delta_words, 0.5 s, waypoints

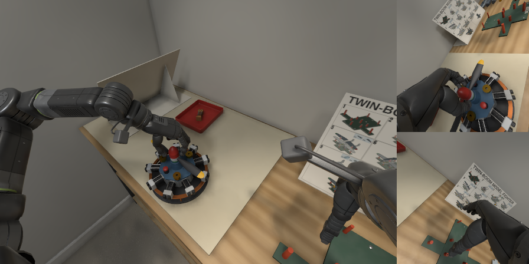R 216 324 136, 0 100 0, 67 0 74, 96, tips 15 -12 123, 21 106 124, 4 106 125, -13 107 122, -28 104 102. L -110 413 362, 0 100 1, -99 0 -17, 37, tips 15 -20 124, 24 -73 125, 6 -73 126, -10 -40 61, -21 -39 56. Base. Camera 1398, -5 68 73, 100 8 0

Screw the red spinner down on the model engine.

R right 1 L right 1 near 1 ccw 58 close 10t500495500i500505500m500505500r500500506l500500504 B500500500
